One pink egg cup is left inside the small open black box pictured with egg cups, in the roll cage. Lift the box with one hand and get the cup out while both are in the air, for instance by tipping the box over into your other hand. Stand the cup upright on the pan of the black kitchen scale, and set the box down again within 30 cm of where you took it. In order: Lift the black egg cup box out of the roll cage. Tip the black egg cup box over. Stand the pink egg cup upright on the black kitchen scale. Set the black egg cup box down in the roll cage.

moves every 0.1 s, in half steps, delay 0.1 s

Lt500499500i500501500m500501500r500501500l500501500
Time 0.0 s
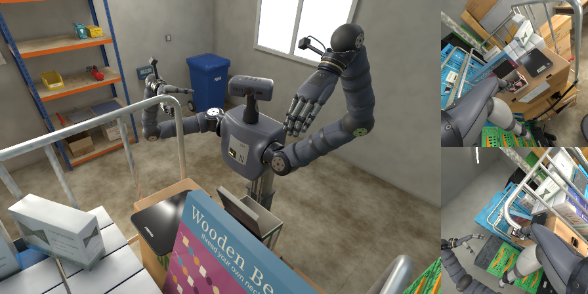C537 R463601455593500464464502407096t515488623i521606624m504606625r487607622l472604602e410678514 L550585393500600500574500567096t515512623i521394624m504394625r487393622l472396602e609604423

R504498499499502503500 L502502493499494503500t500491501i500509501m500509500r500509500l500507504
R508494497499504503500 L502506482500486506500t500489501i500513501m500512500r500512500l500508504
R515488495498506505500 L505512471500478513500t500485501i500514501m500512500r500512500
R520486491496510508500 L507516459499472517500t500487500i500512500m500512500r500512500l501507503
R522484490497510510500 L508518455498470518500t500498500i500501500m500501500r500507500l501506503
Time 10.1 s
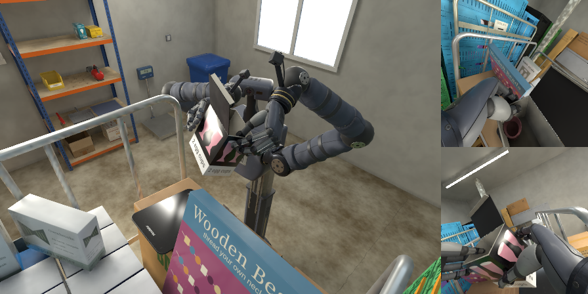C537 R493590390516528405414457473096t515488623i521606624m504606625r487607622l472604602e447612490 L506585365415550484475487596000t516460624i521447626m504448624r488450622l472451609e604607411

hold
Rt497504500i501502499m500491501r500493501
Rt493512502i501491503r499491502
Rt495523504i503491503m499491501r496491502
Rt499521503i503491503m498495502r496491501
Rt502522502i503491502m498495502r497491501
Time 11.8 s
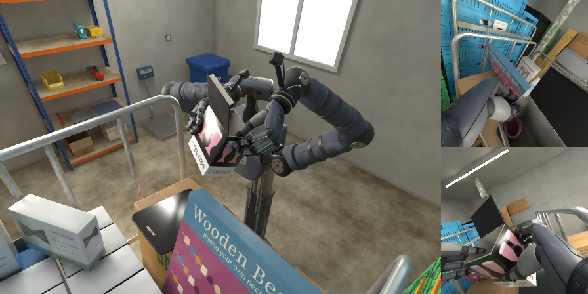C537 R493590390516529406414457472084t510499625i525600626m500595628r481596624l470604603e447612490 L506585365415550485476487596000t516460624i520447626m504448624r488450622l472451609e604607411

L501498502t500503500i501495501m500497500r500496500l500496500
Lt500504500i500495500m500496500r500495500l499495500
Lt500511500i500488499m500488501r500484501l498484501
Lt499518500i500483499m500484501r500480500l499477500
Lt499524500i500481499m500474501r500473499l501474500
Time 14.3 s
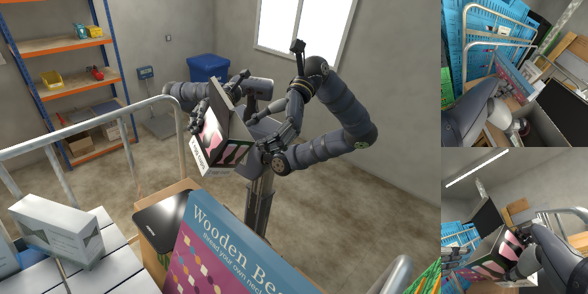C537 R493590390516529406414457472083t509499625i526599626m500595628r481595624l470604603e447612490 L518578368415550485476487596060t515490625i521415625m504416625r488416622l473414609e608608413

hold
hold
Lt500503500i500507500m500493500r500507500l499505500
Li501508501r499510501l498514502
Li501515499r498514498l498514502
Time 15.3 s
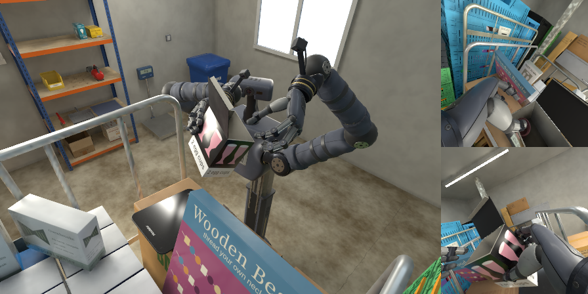C537 R493590390516529406414457472083t509499625i526599626m500595628r481595624l470604603e447612490 L518578368415550485476487596055t515493625i522438623m504409625r486439618l471437610e608608413

Li498512494r502511493l504511496
Li499512493r501511493l504511495
Li499512492r501510492l504510495
Li499511492r501510492l503507495
R499498503498500501500 Li499508493r501509491l503505496
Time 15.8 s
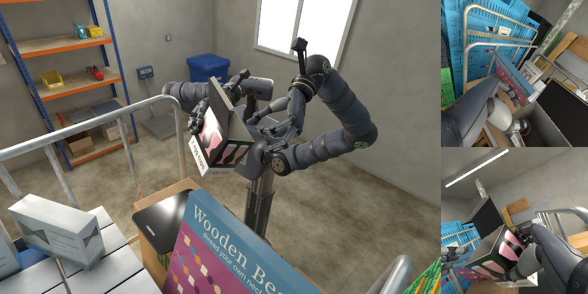C537 R493590390516529406414457472083t509499625i526599626m500595628r481595624l470604603e447612490 L518578368415550485476487596045t515493625i520458612m504409625r489457607l477455604e608608413

R499494504498504507500 L498500501503500503500i500505494r501508491l502503496
R500490506500508513500 L496500501504500505500i500502496r501505493l502503496
R501486508501510521500 L496500499507500508500i500501496r501503494
R499484509501512527500 L496502499510502509500i500501496r500501495l502502497
R499480509500514530500 L493502498512504511500i500501496l502501497
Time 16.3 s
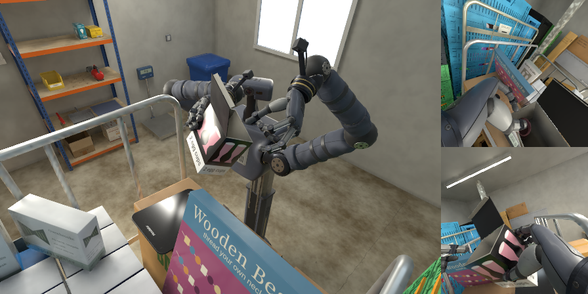C537 R492588391509530405417449476083t509499625i526599626m500595628r481595624l470604603e449610492 L517578367413547487476483596040t515493625i520467603m504409625r491467595l479462597e608609412

R499480509500516530500 L489500499512504511500i500501496l502501497
R498480507501516529500 L489498499512502511500i500501496l502501497
R496480508501514529500 L489498499511504509500i500501496l502501496
R497480510500514532500 L489498499511506509500
R499482509500516532500 L487500498511506509500l502501496
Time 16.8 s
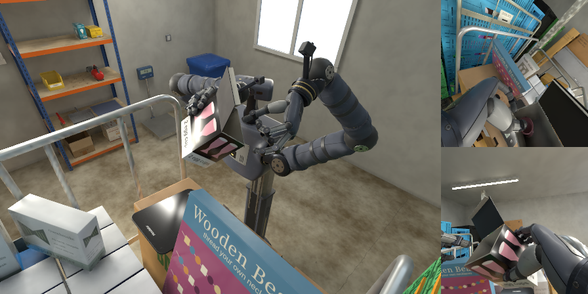C537 R491583393487531406432428486083t509499625i526599626m500595628r481595624l470604603e456604495 L514577367408540495482470594040t515494625i520469596m504409625r490468591l480463593e607610410

R500482506500516530500 L487498498511506509500l502501496
R500480506500514530500 L486498496511506509500l502502496
R498482505501514529500 L486498496511508509500l503501496
R496482506501514529500 L484496497510508509500l503501496
R496482506500514530500 L482496498509508508500
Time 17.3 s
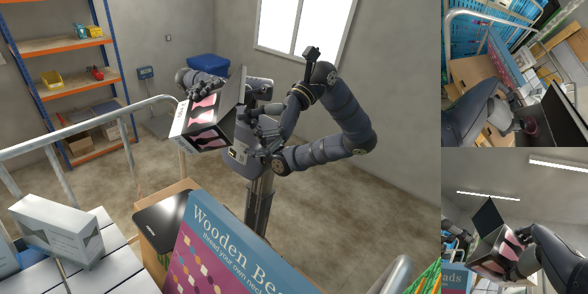C537 R490578395467525409453412493083t509499625i526599626m500595628r481595624l470604603e462600498 L511577367406533503489460591040t515494625i520469595m504409625r490468591l479464589e605610407

R496482506500514530500 L480496498511510507500
R496482506500516530500 L480496498511510507500
R495482504500516530500 L480496498509510508500
R497484503501512527500 L482494498508510506500
R496488501501510523500 L486496496506508504500
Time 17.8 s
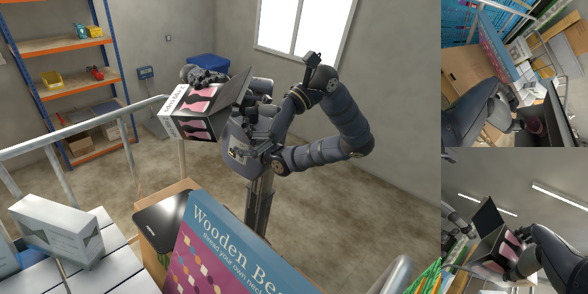C537 R488572396447512416481402498083t509499625i526599626m500595628r481595624l470604603e467597500 L505575366404524516502450587040t515494625i520469595m504409625r490468591l480465587e602611403

R496490501499508517500 L487498498503506503500
R499492503499506511500 L492498501503504503500
R499496503500502506500 L496498501503502501500
hold
R501498502500500500500 L501498502
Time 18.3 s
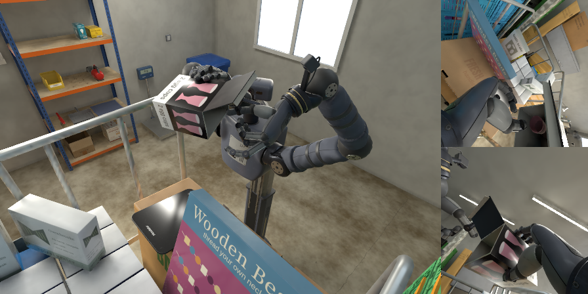C537 R487570397441505420495400498083t509499625i526599626m500595628r481595624l470604603e468596502 L502575366405521522507447584040t515494625i520469595m504409625r490468591l480465587e599611401

hold
hold
R502498499504502507500e490506495 L482508510505500509500
R501496497510502516500 L463514517510500518500
R500494494513504521500 L457516517514500523500
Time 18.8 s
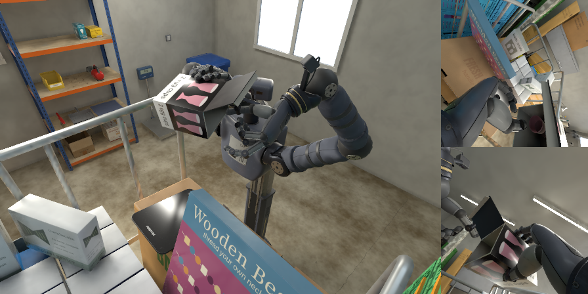C537 R487569397440505420498400496083t509499625i526599626m500595628r481595624l470604603e468596501 L501575367404518522509446583040t515494625i520469595m504409625r490468591l480465587e600611401

R502494493515504525500e496498506 L459516516517500524500
R504494494515504526500 L470516512519502525500
R504494494517504526500 L481516506518504528500
R504492494517506526500 L488516502518506528500
R504492494517506526500 L489514499517506526500
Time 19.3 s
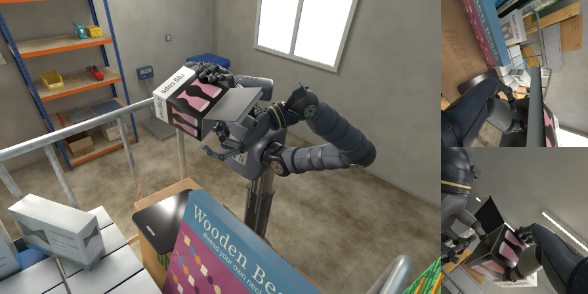C537 R487568395436502423519404481083t510499625i526599626m500594628r481595624l470604603e467595503 L491578370403492524524437574040t515494625i520469595m504409625r490468591l480465587e603617397

R504492494515504525500 L489512499516504522500
R501494496513502521500 L488512502513504521500
R499496496512502517500 L488510502510504518500
R499496498510502516500 L488508502510504516500
R503498497510502516500 L491504503511502515500
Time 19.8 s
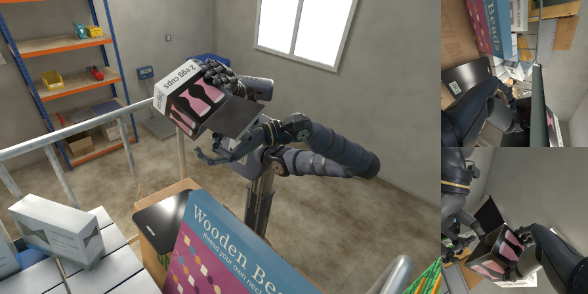C537 R488566393433499426537413468083t510499625i526599626m500594628r481595624l470604603e469594507 L489581370408469525540434564040t515494625i520469595m504409625r490468591l480465587e606624393

R503498497509502514500 L492504503509502514500
R502496499506502511500e497502499 L494504502506502511500
R502496499505502509500 L496504501504502507500
Re494504496 L496502501503502503500
hold
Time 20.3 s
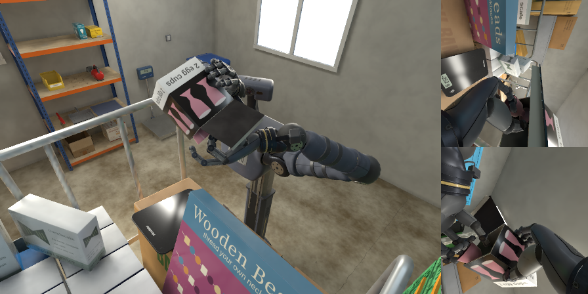C537 R489565392432497427546421460083t510499625i526599626m500594628r481595624l470604603e469593507 L487582371413456524549435558040t515494625i520469595m504409625r490468591l480465587e607627391

hold
Li499499500
hold
hold
Li500500501
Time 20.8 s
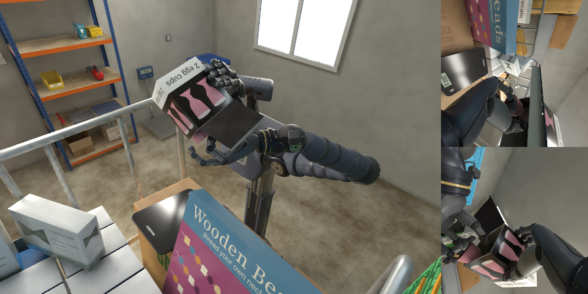C537 R489565392432497427547422459083t510499625i526599626m500594628r481595624l470604603e468594507 L486582371414455524550435557040t515494625i519468595m504409625r490468591l480465587e607627391

L499498503
Li501501501
hold
Li501501500
Li501501499
Lt500483500i500500498m500507500
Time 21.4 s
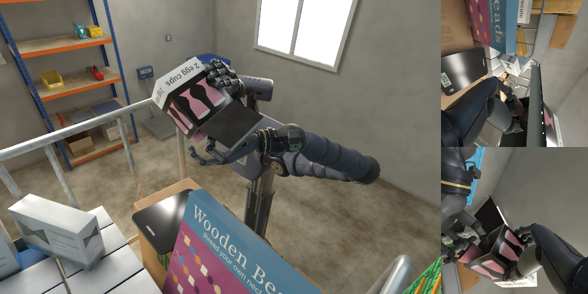C537 R489565392432497427547422459083t510499625i526599626m500594628r481595624l470604603e468594507 L486582371414455524550435557039t515494625i520469596m504409625r490468591l480465587e607627391

L500500500t497487501m499504502
Lt497487501i499498499m498504502
Lt499489500i499498500m499504501
Lt501487499i499499501m499506500
Lt502487499m500506500
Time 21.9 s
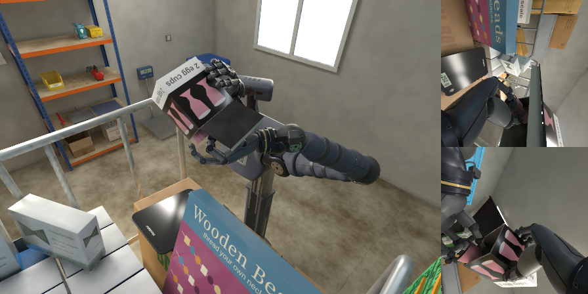C537 R489565392432497427547422459083t510499625i526599626m500594628r481595624l470604603e468594507 L486582371414455524550435557021t512478626i519468594m503414627r490468591l480465587e607627391

Lt502486498i501502500m500506500
Lt502484497i501503500
Lt502484497i501504499m501506500
Lt501484497
Li500504499
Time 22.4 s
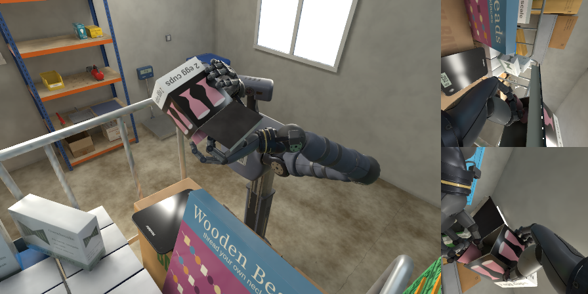C537 R489565392432497427547422459083t510499625i526599626m500594628r481595624l470604603e468594507 L486582371414455524550435557015t514473626i520467596m503419627r490468591l480465587e607627391

Lt499483497i499504499
hold
R497502503497500497500 L504500499497500499500
R494504508493502492500 L509500495493502492500
R491508511487504487500 L516500490489504485500t502483497i500502497
R488512515483506482500 L521502488483504482500t503483497
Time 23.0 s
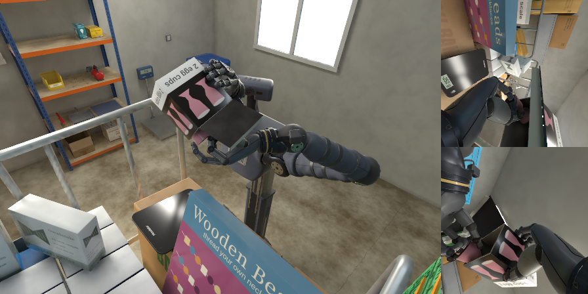C537 R488566393431497428545420461083t510499625i526599626m500594628r481595624l470604603e468594507 L487582370413458526549435558015t513474626i519467598m503420628r490468591l480465587e607628391

R486514515480506479500 L525504485480506479500i500502497
R485514518479506475500 L526502483479508475500t501485497
R485512518481506475500 L523504486475508477500t500485497r500500502
R484506516483504476500 L518512492473510482500r501499503
R486496513487500479500 L511518496472510486500
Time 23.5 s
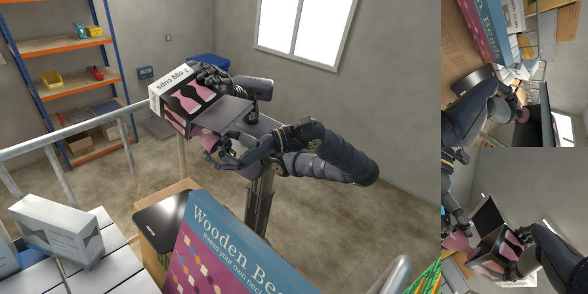C537 R484569397427499432525406475083t510499625i526599626m500594628r481595624l470604603e467595504 L494584366409483537539438568014t514472626i520465598m503420628r491468591l480465587e605628390

R486488509489498480500 L504524501471512489500
R488484508490496482500 L501528504468512492500
R490484508492494484500 L499528504468512494500
R489484506492494484500 L499528503468512494500
R489484506492494482500 L497528503468514492500
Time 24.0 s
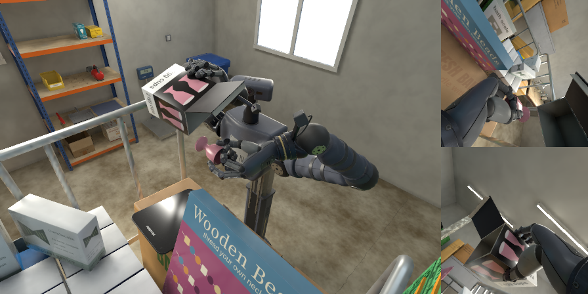C537 R481567400429506429507401485083t510499625i526599626m500594628r481595624l470604603e465596504 L495592367413504549542455579014t514472626i520465598m503420628r492468594l482465586e605630388

R492484507492494482500 L495526504468514492500
R492486507492494482500 L495524504468512494500
R494490506492494482500 L493526504468512494500
R494490506492494482500 L493526504468512494500
R494492506492494482500 L493524504468512494500
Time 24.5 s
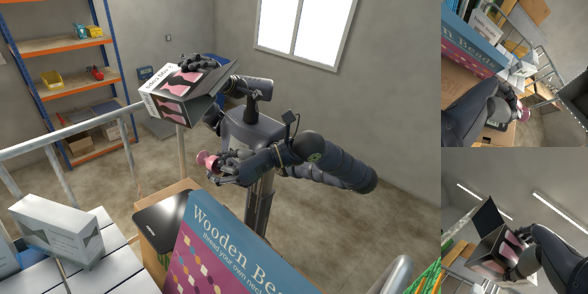C537 R479564401435512425490401493083t510499625i526599626m500594628r481595624l470604603e463597503 L494600368420526555550478584014t514472626i520465598m503420628r492468594l482465586e604632386

R494494506492494482500 L492524503468512494500
R496494506492494482500 L491524503468512492500
R496494506492494482500 L490522501468512492500
R496498508491494480500 L488522502468512494500
R498500507489492480500 L486522503468510494500
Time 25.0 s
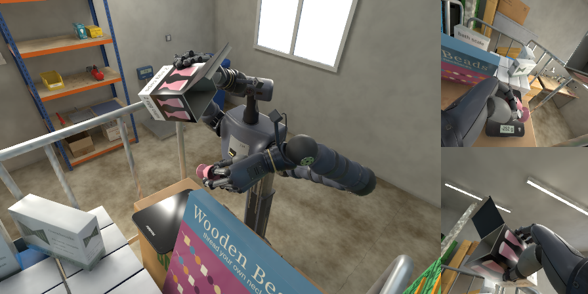C537 R478562402442517420474403499083t510499625i526599626m500594628r481595624l470604603e462598502 L493607368428546552558498581014t514472626i520465598m503420628r492468594l482465586e603633385

R499502504489492480500 L486520503468510494500
R499504504491494480500 L485520501468512492500
R501506504491494480500 L484522501468512492500e487500492
R501508504491492480500 L483520499466510495500
R503510503490492478500 L480520498468510494500
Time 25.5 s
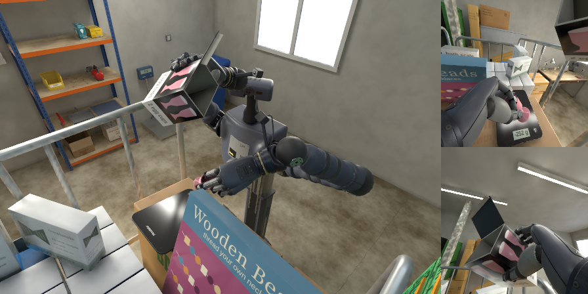C537 R478563403452520415454411506083t510499625i526599626m500594628r481595624l470604603e460599501 L489615368438567541568519571014t514472626i520465598m503420628r492468594l482465586e600632384

R503512503490492478500 L478516499468510492500
R506514504490492478500 L478516499468510492500
R506516504490494478500 L477516500468510494500
R510520503490492478500 L474516498468510492500
R511524501490492476500e498502501 L473514496468510492500
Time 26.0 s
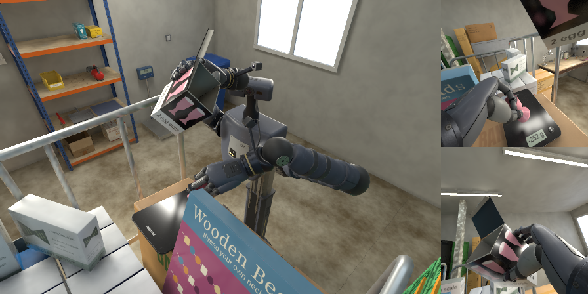C537 R479567404463520410436424509083t510499625i526599626m500594628r481595624l470604603e458601499 L483620366447581523576534555014t514472626i520465598m503420628r492468594l482465586e596630383

R511526501490492476500e501498504 L472514493468510492500
R513528502490492476500 L468512494468510492500
R513528502490492478500e496506493 L466510495468510492500
R513526500492492482500e503498503 L464510493468510492500
R507518502493496486500e504494507 L465510491470508491500
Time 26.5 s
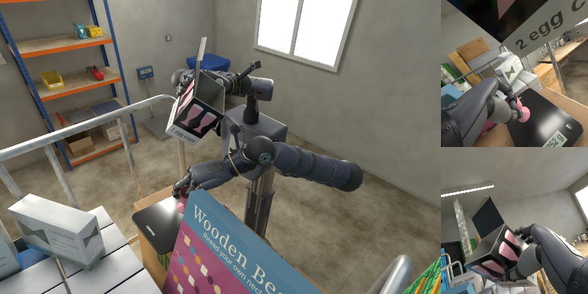C537 R483574403475518405420441510083t510499625i526599626m500594628r481595624l470604603e457602498 L475624364455589501584542535014t514472626i520465598m503420628r492467594l482465586e589626383

R505508502e503496503 L468508492472506493500
R503502501499500498500 L473504495477506493500
L479504494482504496500
L486502496489502498500
hold
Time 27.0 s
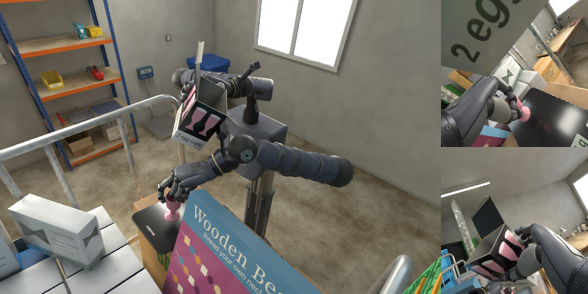C537 R484577404478517404416447510083t510499625i526599626m500594628r481595624l470604603e458601499 L467627361461590482588542519014t514472626i520465598m503420628r492467594l482465586e581622383

hold
hold
hold
L501512502501504502500
L499526504503508501500
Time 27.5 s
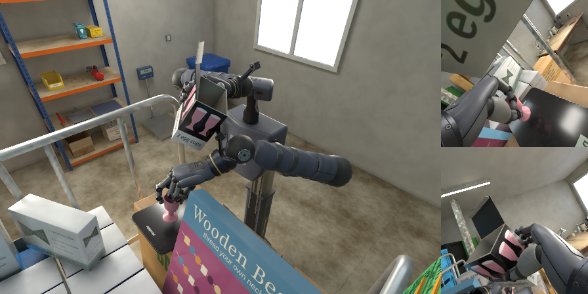C537 R484577403478517404416447510083t510499625i526599626m500594628r481595624l470604603e458601499 L466627361461590480589542518014t514472626i520465598m503420628r492467594l482465586e581622383

L499528503502508499500
L500524500502506499500
L500518500
L501512502
L499506503
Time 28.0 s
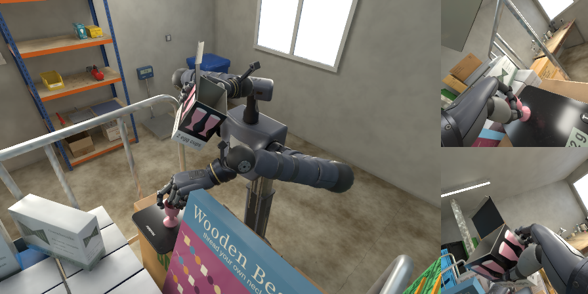C537 R484577403478517404416447510083t510499625i526599626m500594628r481595624l470604603e458601499 L466633361460590484589542514014t514472626i520465598m503420628r492467594l482465586e582625381

L499502503
hold
hold
hold
hold
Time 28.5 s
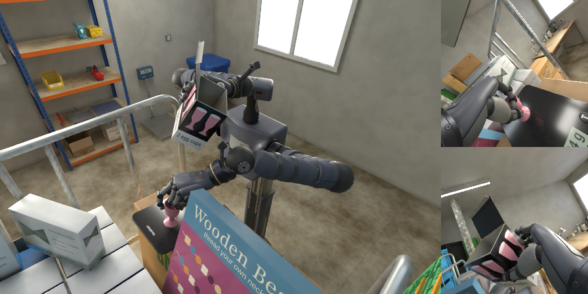C537 R484577404478517404416447510083t510499625i526599626m500594628r481595624l470604603e458601499 L466634361460590484590542514014t514472626i520465598m503420628r492467594l482465586e582626381

L500502500
L499502498
hold
hold
hold
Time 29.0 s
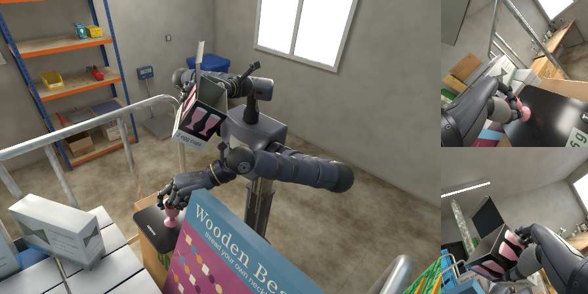C537 R484577404478517404416447510083t510499625i526599626m500594628r481595624l470604603e458601499 L466634361460590484590542514014t514472626i520465598m503420628r492467594l482465586e582626381

Lt502486497r499501498
hold
Lt501486497i499504496
Lt500508499m500492500
Lt503514500m500491501
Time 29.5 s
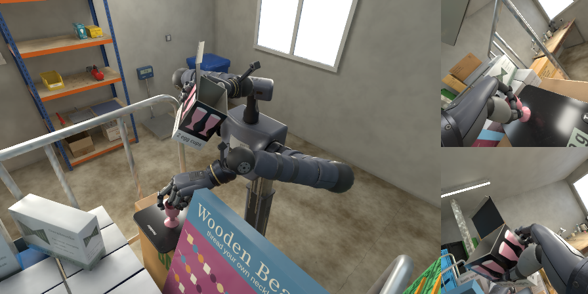C537 R485577404478517404416447510083t510499625i526599626m500594628r481595624l470604603e458601499 L466634361460590484590542514014t515471626i520465598m503420628r491468593l481465585e582626381

Lt506518501i500504497m500491501
Lt503517500i501504498m500492500
Lt498517498i501503498m500495499
Lt496512498i501502499m500498499r501500498
Lt496510498i500500501r501500497
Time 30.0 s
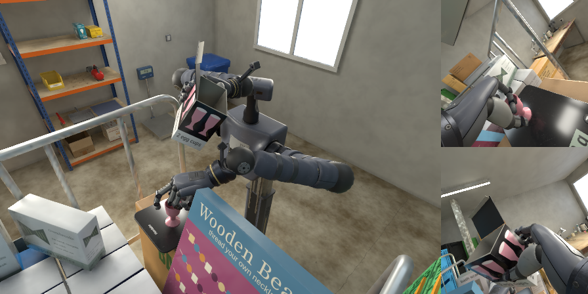C537 R484577404478517404416447510083t510499625i526599626m500594628r481595624l470604603e458601499 L466634361460590484590542514039t518493626i520471594m503408628r491468593l481465585e582626381

Lt498505499i499497503
Li499496503r500500499
Lt500500499i499496502r499500500
Li500496502
hold
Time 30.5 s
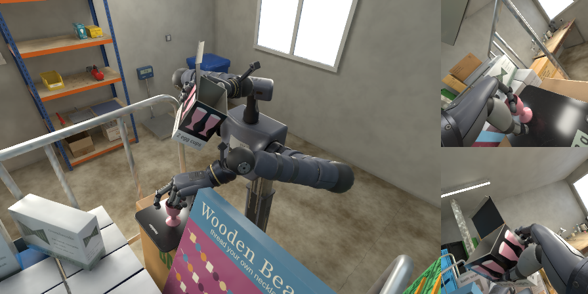C537 R484577404478517404416447510083t510499625i526599626m500594628r481595624l470604603e458601499 L466634361460590484590542514049t514502624i519468595m503408627r491468592l481466585e582626381

Li501499501r500501500l501500500
Li501501500
L498494501i501504499
L501472504
L511446507503498501500t500498501
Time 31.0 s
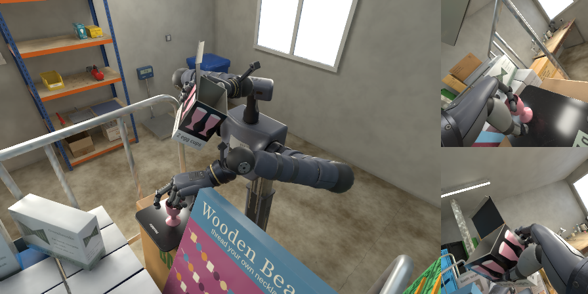C537 R484577404478517404416447510083t510499625i526599626m500594628r481595624l470604603e458601499 L466634361460590484590542514049t515502624i520468596m503408627r491468592l481466585e582626381

L531424511508494506500t500495501i499500500m500500499
L549414513514488510500t500493501i499499500m501499499
L565418510522482514500m501499498
L570426506526478514500t500496500i500499500
L567432505526478514500e536500513
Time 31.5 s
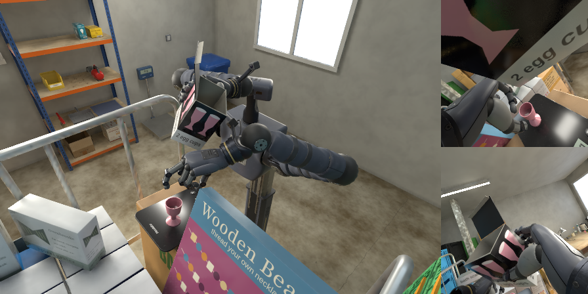C537 R484577404478517404416447510083t510499625i526599626m500594628r481595624l470604603e458601499 L475614363455589490585546526043t515496625i519469595m504407626r491468592l481466585e587622385

L561438505526480514500
L553442505526480514500
L549442507527480512500
R499500503 L545444508527480512500
L541446509525480512500
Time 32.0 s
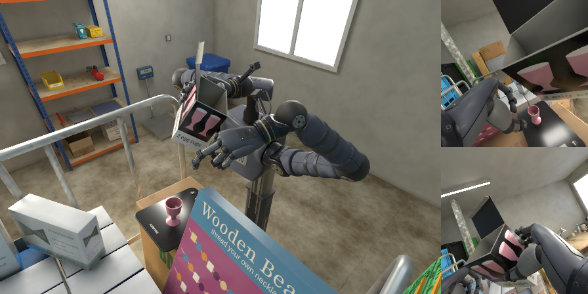C537 R484577403478517404416447510083t510499625i526599626m500594628r481595624l470604603e458601499 L492597365444583502570546554041t515494625i519469595m504407625r491468592l481466585e596621389

L539450508525478512500
L534454507527478512500
L530456507529480511500
L524456509527480512500
L520460510527480512500
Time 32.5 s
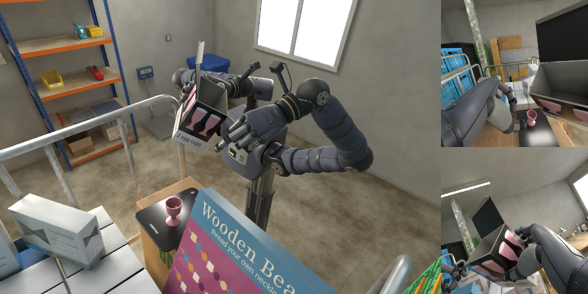C537 R485577403478517404416447510083t510499625i526599626m500594628r481595624l470604603e458601498 L502583367433573511552536578041t515494625i519469595m504407625r491468592l481466585e599617395

L518462509527480510500
L514464510529480509500
L512466511529480509500
L508470510527480510500
L503472509527478510500
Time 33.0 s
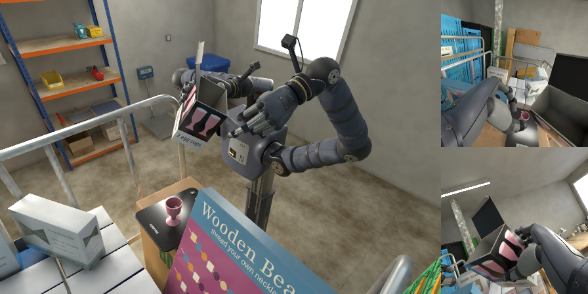C537 R484577403478517404416447510083t510499625i526599626m500594628r481595624l470604603e458601498 L506572370423563515532517593041t515494625i519469595m504407625r491468592l481466585e598611401

L499472509529478509500
L495476510528480507500
L495480510523482507500
L495482510522484507500
L496486508516488505500
